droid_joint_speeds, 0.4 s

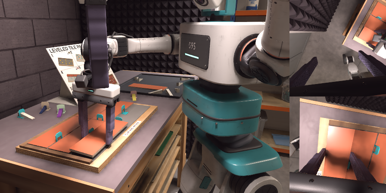R joints 89 2 -86 78 -95 96 21, 466 43 950, 5 -4 -100, 82 -57 7, 75. L joints 140 41 -116 83 125 -103 37, 458 267 1192, 0 0 -100, 0 -100 0, 128. Torso joints 365. Base. Camera 475 686 1277, -23 -92 -31, -97 24 -1

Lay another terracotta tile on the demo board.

[-0.04, 0.00, -0.03, 0.00, -0.03, -0.04, 0.00, 0.49, 0.00, 0.00, 0.00, 0.00, 0.00, 0.00, 0.00, 0.00, 0.000, 0.000, 0.000, 0.000]
